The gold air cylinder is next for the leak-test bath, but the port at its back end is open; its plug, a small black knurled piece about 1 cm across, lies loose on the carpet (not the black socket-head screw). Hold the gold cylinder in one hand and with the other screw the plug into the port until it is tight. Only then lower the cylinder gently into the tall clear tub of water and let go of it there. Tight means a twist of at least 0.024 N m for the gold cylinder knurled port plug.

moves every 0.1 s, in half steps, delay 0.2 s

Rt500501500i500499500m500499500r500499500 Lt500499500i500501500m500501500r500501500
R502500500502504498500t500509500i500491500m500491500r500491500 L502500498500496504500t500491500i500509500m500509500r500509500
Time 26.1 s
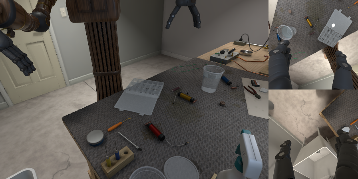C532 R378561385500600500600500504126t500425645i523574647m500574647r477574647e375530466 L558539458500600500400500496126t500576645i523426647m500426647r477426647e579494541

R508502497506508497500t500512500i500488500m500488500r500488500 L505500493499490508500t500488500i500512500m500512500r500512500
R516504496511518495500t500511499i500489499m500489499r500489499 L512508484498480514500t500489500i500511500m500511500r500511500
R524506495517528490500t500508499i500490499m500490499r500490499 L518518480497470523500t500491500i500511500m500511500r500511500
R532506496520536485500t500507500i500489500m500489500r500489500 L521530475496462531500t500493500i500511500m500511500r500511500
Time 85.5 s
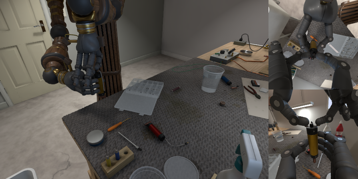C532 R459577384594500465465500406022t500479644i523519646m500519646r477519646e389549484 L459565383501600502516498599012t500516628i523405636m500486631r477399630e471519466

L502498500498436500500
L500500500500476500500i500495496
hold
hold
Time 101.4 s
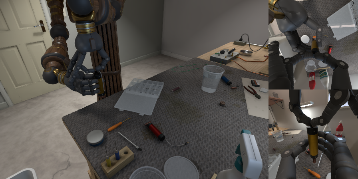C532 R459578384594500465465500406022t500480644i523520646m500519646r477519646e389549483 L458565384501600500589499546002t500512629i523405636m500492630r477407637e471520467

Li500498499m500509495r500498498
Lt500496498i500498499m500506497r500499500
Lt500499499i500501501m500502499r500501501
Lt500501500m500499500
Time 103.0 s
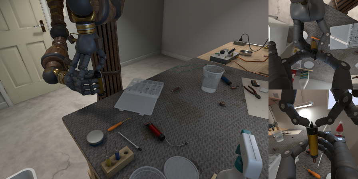C532 R459577384594500465465500406022t500480644i523519646m500519646r477519646e389549484 L459566383501600502547498588013t500517629i523399631m500486630r477402633e471519466

L500498502500452498500
L500498500500486500500
L500498500
hold
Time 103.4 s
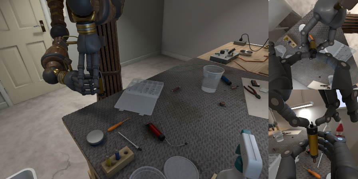C532 R459577384594500465465500406022t500480644i523519646m500519646r477519646e389549484 L459565383501600503500497600013t500516629i523398629m500485630r477403634e472518466

Lt500495500m500505500r500495495
hold
Lt500495500
Lt500501499m500505500
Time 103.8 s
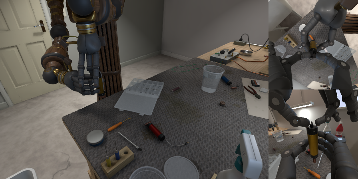C532 R459577384594500465465500406022t500480644i523519646m500519646r477519646e389549484 L459565383500600502500498600010t500515629i523398629m500487630r477403634e472518466

Lm500505500
Lm500505500
Lt500499499m500501499
Lt500493497i500503503m500507495r500497498
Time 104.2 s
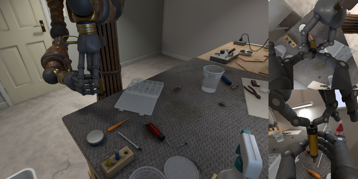C532 R459577384594500465465500406022t500480644i523519646m500519646r477519646e389549483 L459565383501600502500498600004t500515629i523398629m500492631r477402633e472518466

Lt500488494i500506505m500513490r500501500
Li500506505m500515490r500504503
L498500502498512500500i500506505m500514490r500506505
L498500502498548500500t500489494i500506505m500516489r500507505
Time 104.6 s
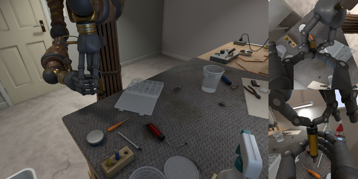C532 R459577384594500465465500406022t500480644i523519646m500519646r477519646e389549484 L459565383501600502500498600002t500513628i523401632m500493630r477403634e472518466

L498500502498582500500t500488493i500507505m500517488r500507505
L498500502500596500500i500507505m500518487
L498500502500598500500m500519487r500505503
L500500502500600500500i500505503
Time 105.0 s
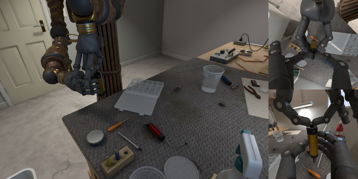C532 R459578384594500465465500406022t500480644i523519646m500519646r477519646e389549484 L459565383501600501542499591002t500513629i523409638m500493630r477410639e471520467

L500500502500588500500t500487492r500504502
L500500502500550500500r500504502
Li500503502r500504502
Li500503502r500504502
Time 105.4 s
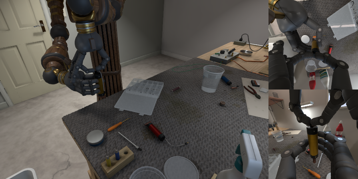C532 R460578384594500465465500406022t500480644i523519646m500519646r477519646e389549484 L458565384501600500589499546002t500513629i523414642m500493630r477415642e471520467

hold
Lt500491495i500501500m500513492
Lt500498499i500499499m500503499r500499499
Lt500501500i500498499m500499500r500498499
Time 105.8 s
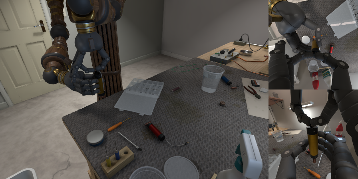C532 R460578384594500465465500406022t500480644i523519646m500519646r477519646e389549484 L458565384501600500590499543002t500513629i523417643m500493630r477419644e471521467

Lt500503500m500497500
Lt500504500m500496500
Lt500506500i500498499m500492500r500497499
L500500500t500511500i500491494m500489500r500489493
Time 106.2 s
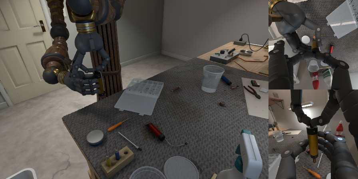C532 R460577384594500465465500406022t500480644i523519646m500519646r477519646e389549483 L458565384501600500590499543004t500514629i523415642m500492630r477417643e471521467

Lt500507500i500488491r500487492
Lt500503500i500489492r500487490
Li500491493r500490492
Li500493494
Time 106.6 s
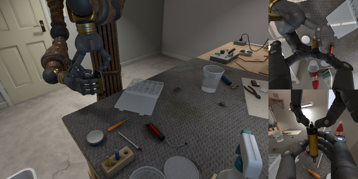C532 R460577384594500465465500406022t500480644i523519646m500519646r477519646e389549484 L458565384501600500590499544023t500522629i523407637m500482630r477406636e471521467

Lr500496497
Lr500498498
L502496500r500499499
L504492500i500499499
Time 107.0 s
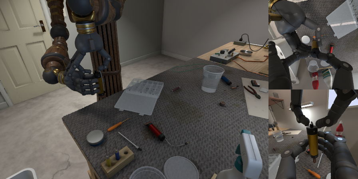C532 R459577384594500465465500406022t500480644i523519646m500519646r477519646e389549484 L458565384501600500590499544024t500522629i523399630m500480630r477398630e471521467

L506490499502500500500
L506488499
L508488499
L508490499500498502500
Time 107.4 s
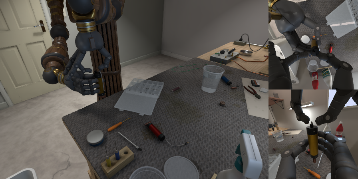C532 R459577384594500465465500406022t500480644i523519646m500519646r477519646e389549484 L459564383501600501590498544024t500522629i523398629m500480630r477400632e471520467

hold
L500496500500500500500
hold
hold
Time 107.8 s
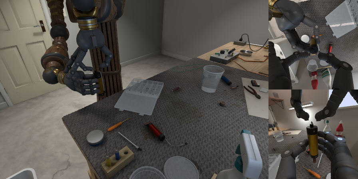C532 R459577384594500465465500406022t500480644i523519646m500519646r477519646e389549484 L461562383500600501590499544024t500522629i523398629m500480630r477400632e473519466

L498500502500476500500t500495500m500505500
L496502502500452498500t500497499i500501501m500505498r500498498
L493504505498440498500t500497500i500499500m500502500r500497497
L493504505498434498500t500498499i500501501m500504499r500497498
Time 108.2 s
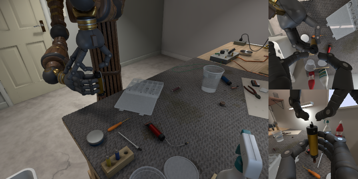C532 R459577384594500465465500406022t500480644i523519646m500519646r477519646e389549484 L460562383501600501584499555020t500520629i523398629m500482630r477400632e472518466

L494506503498436500500t500493497i500505504m500510495r500500499
L494508503498446500500t500500499i500501500m500501500r500497497
L498510502500462500500t500495498i500499499m500507497r500501501
L500508500500476500500t500501502i500497498m500495504r500497498
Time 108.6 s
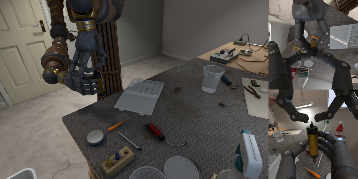C532 R459577384594500465465500406022t500480644i523519646m500519646r477519646e389549484 L459564383501600500549499587009t500516627i523402633m500489627r477401632e471520467

L500504500500488500500m500496503
L500502502500496500500i500496496
Li500496496
hold
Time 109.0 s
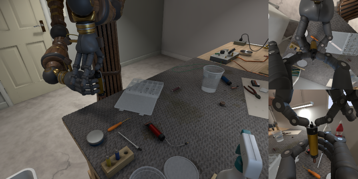C532 R460577384594500465465500406022t500480644i523519646m500519646r477519646e389549484 L459566383501600501535499594011t500516629i523401633m500486630r477398630e471520467

hold
Lt500494500m500505500
L500500500
Lm500505500
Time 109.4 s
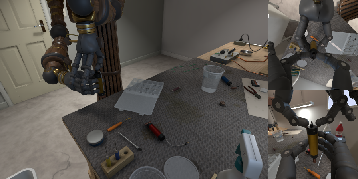C532 R459577384594500465465500406022t500480644i523519646m500519646r477519646e389549484 L459566384501600501535499594013t500516629i523398629m500485631r477398629e471520467

Lt500501500m500505500
Lm500505500
Lt500498498i500501501m500504497
Lt500491494i500504503m500511491r500503502
